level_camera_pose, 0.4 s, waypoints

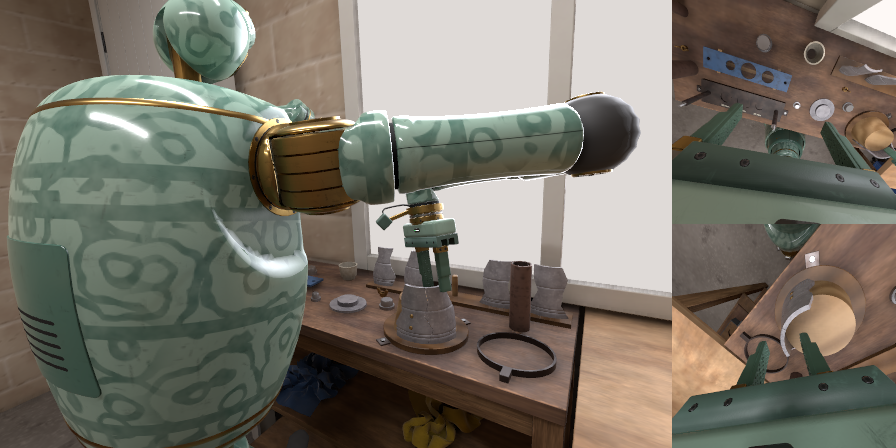R 175 248 616, 8 98 -20, -33 21 92, 44. L -97 88 960, 0 100 0, 84 0 -55, 110. Base. Camera 371, -1 19 98, 100 7 0
R544562404508598480467521592044 L476522490500600500584500445110 B500500500

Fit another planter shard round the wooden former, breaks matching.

R551554407505598480479520596044
